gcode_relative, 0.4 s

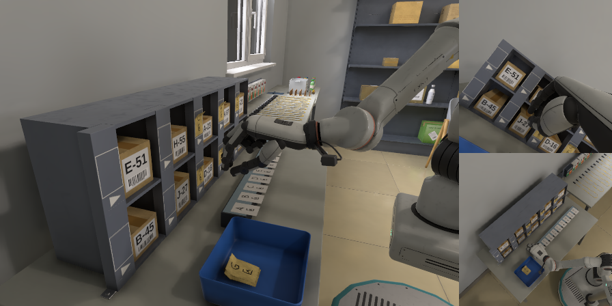R 566 379 207, 61 12 -78, 77 16 62, 2, tips 22 56 176, 33 79 178, 9 78 177, -14 57 93, -30 56 84. Base. Camera 249 925 485, 48 -80 -36, -85 -52 1

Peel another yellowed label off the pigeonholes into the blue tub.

G91 G1 X57.1 Y-57.3 Z53.8 A2.3 B-9.9 C-0.5 S4.1
M100 (little) -1.1 -0.4 0.4
